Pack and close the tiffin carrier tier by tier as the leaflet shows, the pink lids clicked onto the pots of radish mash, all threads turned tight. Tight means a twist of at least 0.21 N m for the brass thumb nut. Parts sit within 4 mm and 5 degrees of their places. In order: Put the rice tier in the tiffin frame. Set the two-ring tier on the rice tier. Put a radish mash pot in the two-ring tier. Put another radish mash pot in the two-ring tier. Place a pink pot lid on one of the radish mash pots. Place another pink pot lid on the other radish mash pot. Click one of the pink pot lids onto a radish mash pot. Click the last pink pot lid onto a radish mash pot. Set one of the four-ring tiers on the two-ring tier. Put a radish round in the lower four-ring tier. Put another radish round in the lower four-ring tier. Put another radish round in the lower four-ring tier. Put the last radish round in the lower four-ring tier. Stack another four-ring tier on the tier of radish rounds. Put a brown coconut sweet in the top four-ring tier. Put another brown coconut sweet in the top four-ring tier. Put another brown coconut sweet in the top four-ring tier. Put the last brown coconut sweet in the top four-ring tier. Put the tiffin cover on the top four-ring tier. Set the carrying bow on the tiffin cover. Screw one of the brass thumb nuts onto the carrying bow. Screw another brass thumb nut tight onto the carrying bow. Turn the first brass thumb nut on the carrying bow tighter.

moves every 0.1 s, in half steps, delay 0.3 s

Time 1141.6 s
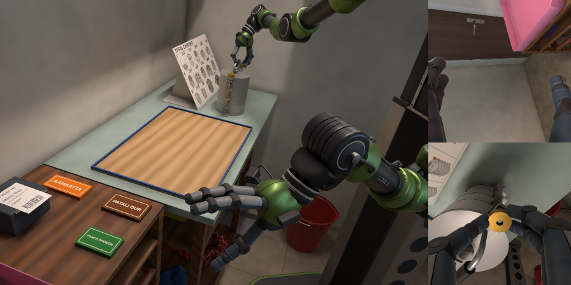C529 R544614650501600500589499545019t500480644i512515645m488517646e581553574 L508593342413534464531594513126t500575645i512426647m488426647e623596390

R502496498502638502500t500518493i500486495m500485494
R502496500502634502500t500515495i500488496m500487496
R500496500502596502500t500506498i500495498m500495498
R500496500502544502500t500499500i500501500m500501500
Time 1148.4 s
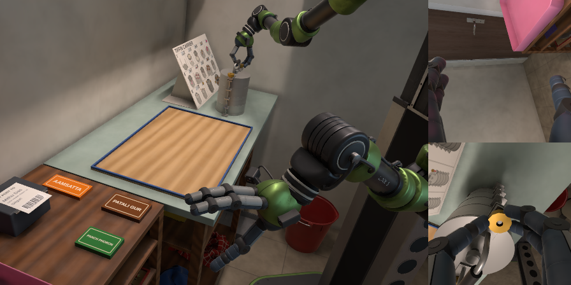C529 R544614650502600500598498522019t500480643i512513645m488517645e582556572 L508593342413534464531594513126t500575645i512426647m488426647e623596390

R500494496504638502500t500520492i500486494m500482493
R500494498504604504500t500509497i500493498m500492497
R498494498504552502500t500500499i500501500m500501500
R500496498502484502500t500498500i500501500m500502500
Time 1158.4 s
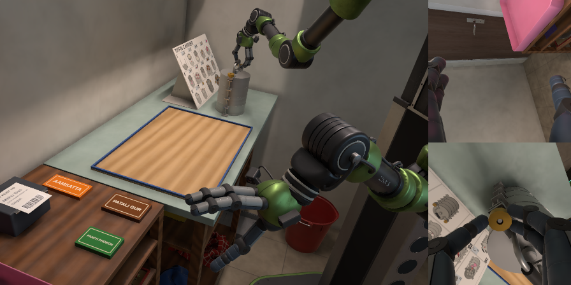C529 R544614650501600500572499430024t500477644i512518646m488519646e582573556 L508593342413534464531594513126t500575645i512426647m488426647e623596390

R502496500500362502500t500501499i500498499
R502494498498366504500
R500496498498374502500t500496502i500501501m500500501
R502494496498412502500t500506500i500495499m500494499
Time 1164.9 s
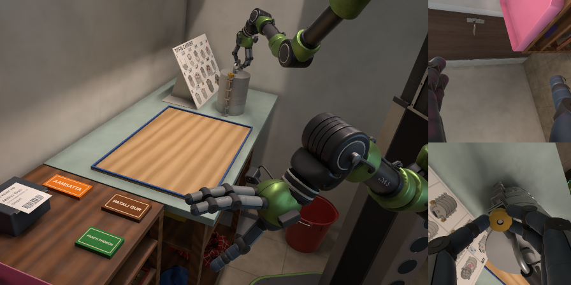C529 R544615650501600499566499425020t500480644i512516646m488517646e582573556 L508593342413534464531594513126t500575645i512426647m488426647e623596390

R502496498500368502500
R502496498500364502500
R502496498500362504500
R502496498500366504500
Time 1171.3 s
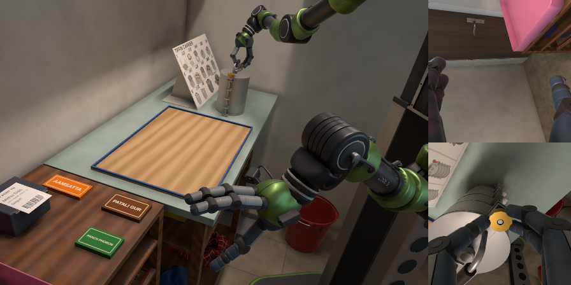C529 R544615650501600500593499537019t500480644i512515645m488518646e581554573 L508593342413534464531594513126t500575645i512426647m488426647e623596390

R504496498502576502500
R504496496502556502500
R502496494502546502500i500480491m500473488
R502496496500500500500
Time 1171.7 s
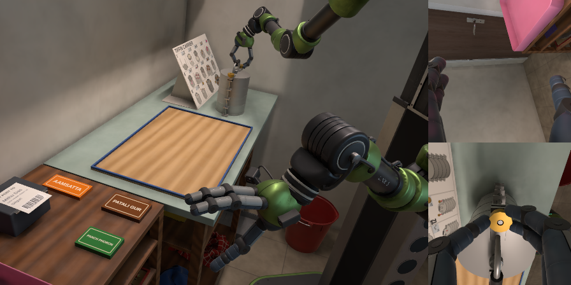C529 R544615650501600499598499478018t500481644i512513645m488518646e583566564 L508593342413534464531594513126t500575645i512426647m488426647e623596390

hold
hold
hold
hold
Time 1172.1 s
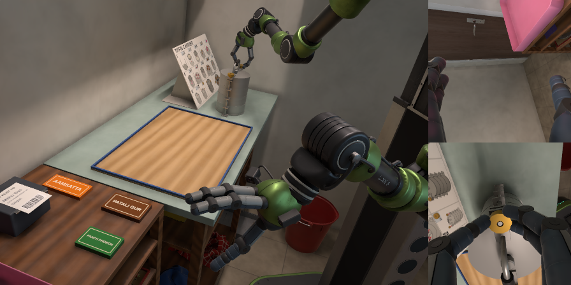C529 R545615650501600500592499460018t500481644i512512645m488519646e583569561 L508593342413534464531594513126t500575645i512426647m488426647e623596390

Rt500528485i500482491m500474488
R500496494500500502500t500514494i500491496m500487495
R498496492500490504500t500499500i500500501m500500501
R497496490500452504500t500498500i500501500m500501500
R498498492500416502500t500498500i500502500m500502500
R498498494500424502500t500499500i500501499
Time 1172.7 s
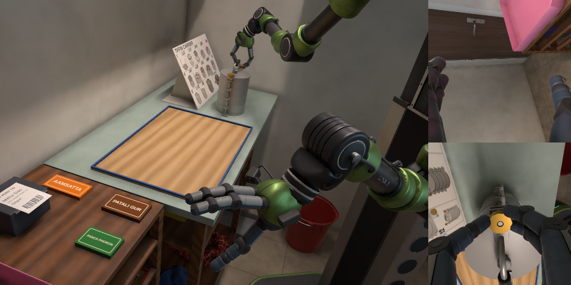C529 R544615650501600500594499467018t500481643i512513645m488519646e583568562 L508593342413534464531594513126t500575645i512426647m488426647e623596390

R498498496500454502500m500502500
hold
R502498498500494502500t500502500i500496499
hold
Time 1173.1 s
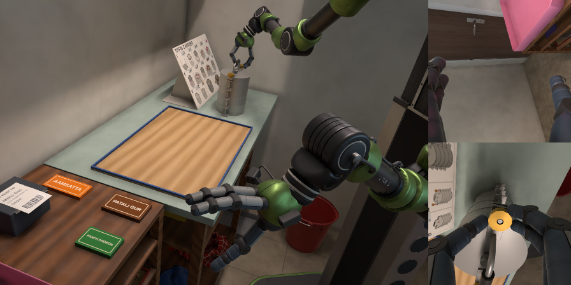C529 R544615650500600500600500504025t500477644i512518646m488521647e583564566 L508593342413534464531594513126t500575645i512426647m488426647e623596390

Ri500495498
Ri500494498
Rt500497501i500500501m500495500
R500498500500504498500i500501501
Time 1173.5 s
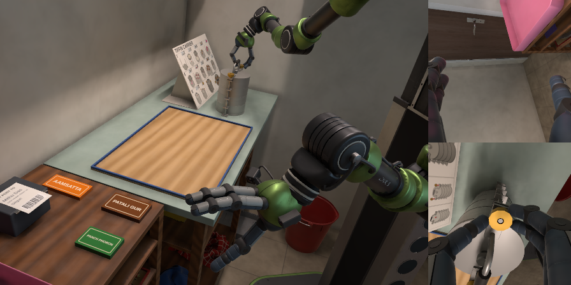C529 R544615650499600500600501509025t500478644i512519646m488522647e583562567 L508593342413534464531594513126t500575645i512426647m488426647e623596389

R500498500500506498500t500497501m500495500
R500498500500508498500t500504499i500495498m500496498
R500498500500514500500t500518494i500485495m500486495
R500498500500526500500t500529487i500476490m500476490
R500498500500536500500t500529485i500475489m500474488
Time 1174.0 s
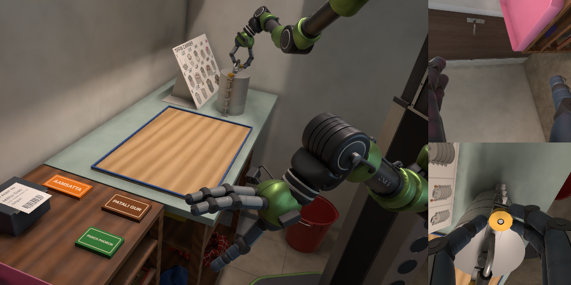C529 R544615650500600500600500506027t500476645i512520647m488520647e583562567 L508593342413534464531594513126t500575645i512426647m488426647e623596390

R502496500500540500500t500529485i500474488m500472487
R502496500500542500500
R502496498500544502500t500528486
R502496498502538502500
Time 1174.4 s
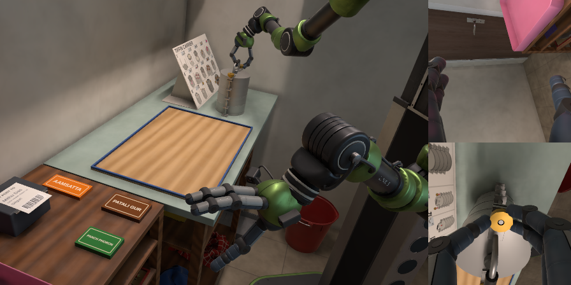C529 R544615650501600499600499491019t500482643i512516646m488518646e583564566 L508593342413534464531594513126t500575645i512426647m488426647e623596390

R500496498502530502500
R500496498502522500500
R500496500500518500500
R500496500500518500500
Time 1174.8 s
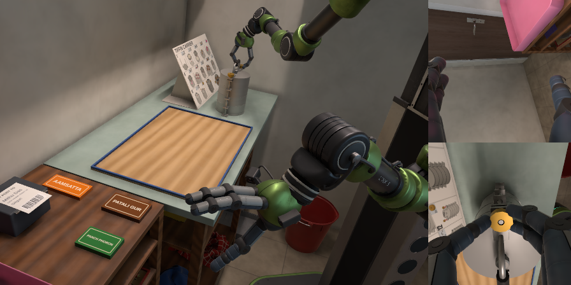C529 R544615650500600499595499470019t500481643i512516646m488518646e583568562 L508593342413534464531594513126t500575645i512426647m488426647e623596390

R502496500500516502500
R502496498500516502500
R502496498500516502500
R500496498500518500500
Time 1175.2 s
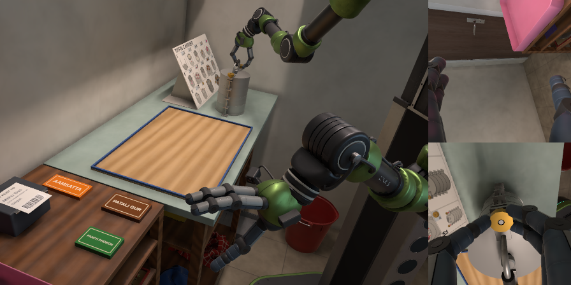C529 R544615650501600499592499460019t500482643i512516646m488518646e583569561 L508593342413534464531594513126t500575645i512426647m488426647e623596390

R500496498500516500500
R500496498502516500500
R500496498502516502500
R500496498500522502500
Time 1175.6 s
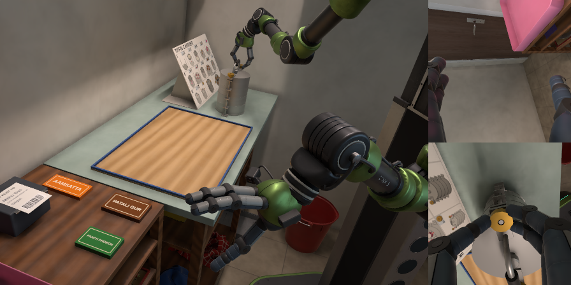C529 R544615650501600499588499453019t500481643i512516646m488518646e583570560 L508593342413534464531594513126t500575645i512426647m488426647e623596390

R500496500500530502500
R500496500500534500500
R502498498500492500500
hold
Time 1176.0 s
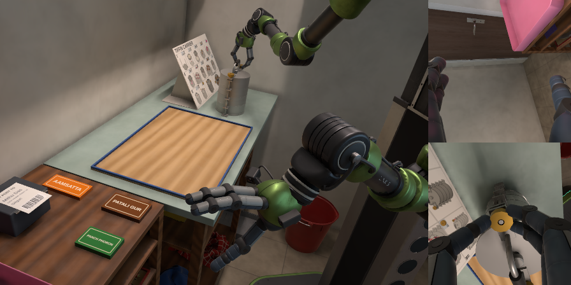C529 R544615650500600499583499445019t500481643i512516646m488518646e583571559 L508593342413534464531594513126t500575645i512426647m488426647e623596390

hold
hold
hold
R502496498502498502500t500515494i500487495m500485494
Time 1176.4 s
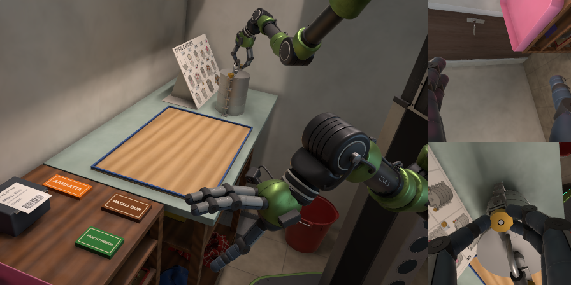C529 R544615650501600499584499445019t500481643i512516646m488518646e583571559 L508593342413534464531594513126t500575645i512426647m488426647e623596390

R502496498502490502500t500501500i500499500m500500501
R502496498502460502500t500499500i500501500m500501500
R502496498502428502500t500498500i500502500m500502500
R502498498500404502500m500502499
R502498498500400502500
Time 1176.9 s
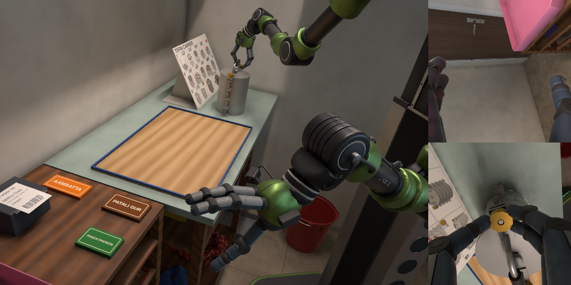C529 R544615650500600500585499447019t500481643i512517646m488518646e583571559 L508593342413534464531594513126t500575645i512426647m488426647e623596390

R502496498500428502500
R502496498500460502500
hold
hold
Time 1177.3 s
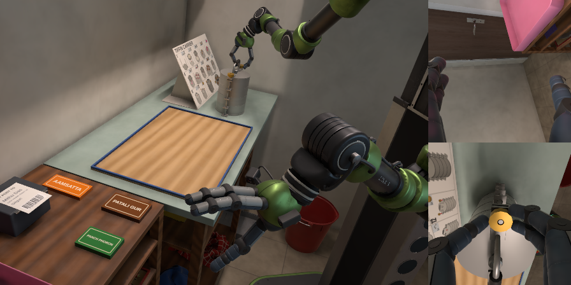C529 R544615650500600500600500492025t500478644i512519646m488521646e583565565 L508593342413534464531594513126t500575645i512426647m488426647e623596390

hold
hold
R502498500500502500500t500505501i500501500m500496500
R502498500500506498500t500507501
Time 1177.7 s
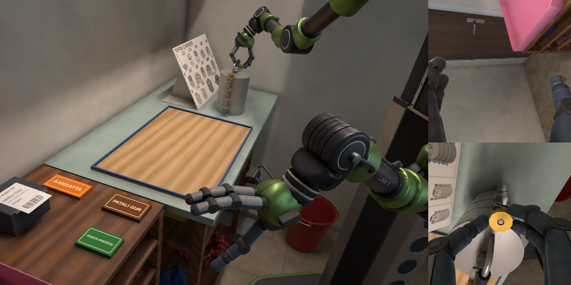C529 R544615650499600500600500509025t500478644i512520646m488522646e583562567 L508593342413534464531594513126t500575645i512426647m488426647e623596390

R502496500500508498500t500496501
R504498500500512500500t500508496i500491497m500491497
R504498500500520500500t500521490i500481493m500482493
R502498498500530500500t500524489i500480493m500480492
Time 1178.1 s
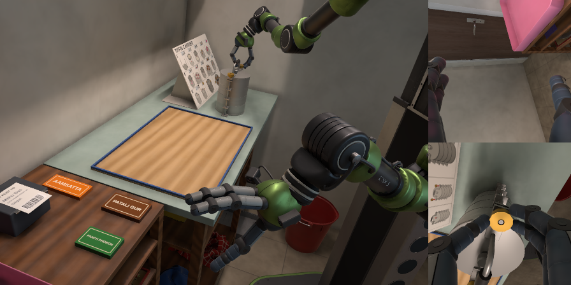C529 R544615650500600500600500508023t500480645i512520646m488521647e583562568 L508593342413534464531594513126t500575645i512426647m488426647e623596390

R502496498500538500500t500520491i500485494m500483493
R502496498500542500500t500523489i500482493m500479492
R502496498500544500500t500526487i500480492m500477490
R502496498500542500500t500529485i500478491m500474489
